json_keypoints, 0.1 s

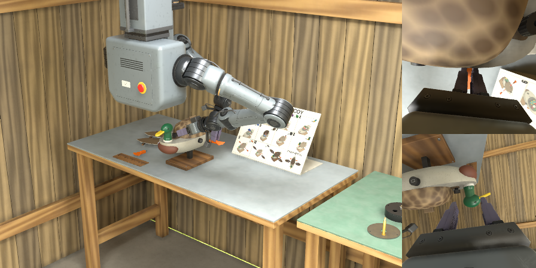R 217 10 1022, 1 90 -43, -100 1 0, 53. L 450 27 922, 0 24 -97, 100 0 0, 13. Base. Camera -1675 -1798 1941, 70 63 -34, 67 -74 -1
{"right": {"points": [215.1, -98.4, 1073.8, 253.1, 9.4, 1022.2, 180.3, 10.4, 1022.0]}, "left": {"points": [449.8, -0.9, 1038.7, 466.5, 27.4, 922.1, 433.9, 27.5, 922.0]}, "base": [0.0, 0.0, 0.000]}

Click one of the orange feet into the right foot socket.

{"right": {"points": [214.9, -97.5, 1073.8, 252.9, 10.4, 1022.3, 180.1, 11.3, 1022.0]}, "left": {"points": [450.5, 9.2, 1038.1, 460.7, 39.6, 922.0, 440.4, 39.6, 922.0]}, "base": [0.1, 0.1, 0.000]}
